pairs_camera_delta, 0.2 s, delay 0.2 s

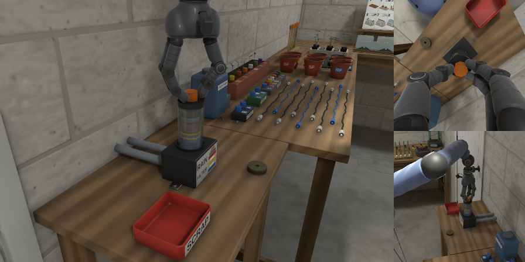R -10 -89 635, -2 90 43, -96 10 -26, 22, tips 0 -23 176, 15 21 178, -15 22 178. Camera 398, 2 -91 -42

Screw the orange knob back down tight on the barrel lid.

position x=+0 y=+0 z=-2 rotation rx=-1.0 ry=+34.9 rz=+16.4 grip=-14 thumb thumb_x=+0 thumb_y=+7 thumb_z=-3 index index_x=+0 index_y=-6 index_z=-2 middle middle_x=+0 middle_y=-5 middle_z=-2
